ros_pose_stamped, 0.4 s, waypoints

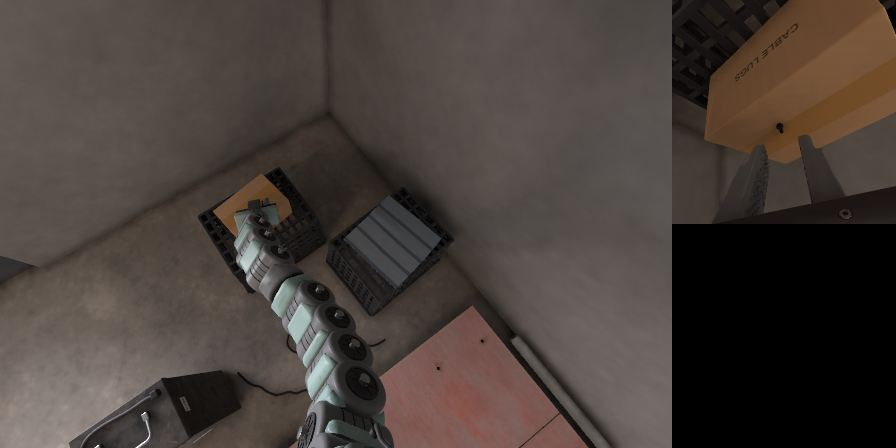R 756 -1 285, 67 -16 -72, 22 97 0, 31. Base. Head -26 69. Camera 271 -24 1207, 33 -16 -93, -43 -90 0
pose: {position: {x: 0.7563, y: -0.0007, z: 0.2848}, orientation: {x: 0.103, y: 0.923, z: -0.044, w: 0.368}}
gripper: {position: 0.0306}
base: {forward: 0.0000, left: 0.0000, turn_left: 0.000}
head: {pan: -0.449, tilt: 1.198}

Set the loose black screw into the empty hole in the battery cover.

pose: {position: {x: 0.7711, y: -0.0056, z: 0.2678}, orientation: {x: 0.113, y: 0.920, z: -0.045, w: 0.373}}
base: {forward: 0.0001, left: -0.0001, turn_left: 0.000}
